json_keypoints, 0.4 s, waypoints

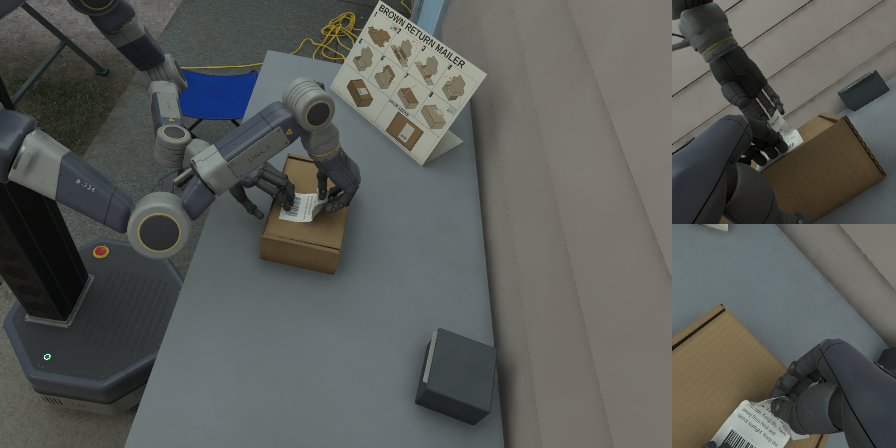R 598 -14 936, -25 -3 -97, 96 12 -25, 0, tips 16 44 124, 22 53 125, 4 54 125, -12 50 121, -28 51 109. L 496 -24 876, 70 -18 -69, -69 10 -72, 67, tips 15 -7 124, 21 -87 125, 4 -89 125, -12 -87 122, -27 -90 109. Base. Camera 584 -675 1663, 5 63 -77, 98 11 15
{"right": {"points": [627.8, -10.5, 1051.7, 588.0, -15.5, 938.2, 607.2, -13.1, 933.1], "thumb": [15.6, 43.8, 124.0], "index": [21.6, 53.4, 125.1], "middle": [4.3, 54.1, 125.3], "ring": [-12.4, 49.9, 120.5], "little": [-27.7, 51.5, 109.5]}, "left": {"points": [412.0, -2.7, 959.0, 465.9, -19.6, 844.6, 525.6, -28.7, 906.9], "thumb": [14.6, -6.5, 124.2], "index": [21.2, -87.5, 125.2], "middle": [4.1, -89.2, 125.3], "ring": [-12.5, -87.2, 121.9], "little": [-27.1, -89.6, 109.1]}, "base": [0.0, 0.0, 0.000]}

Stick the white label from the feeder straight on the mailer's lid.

{"right": {"points": [628.2, -10.5, 1051.8, 588.4, -15.4, 938.3, 607.6, -13.0, 933.2], "thumb": [16.9, 52.6, 121.0], "index": [20.6, 46.4, 122.1], "middle": [4.4, 51.6, 124.8], "ring": [-12.1, 49.4, 120.8], "little": [-27.8, 51.4, 109.5]}, "left": {"points": [413.3, -3.3, 955.5, 470.7, -20.5, 845.5, 520.9, -28.3, 896.5], "thumb": [14.7, -7.0, 124.0], "index": [21.1, -84.9, 125.3], "middle": [4.1, -82.4, 124.2], "ring": [-12.4, -87.0, 121.9], "little": [-27.1, -89.6, 109.2]}, "base": [0.1, 0.0, 0.000]}
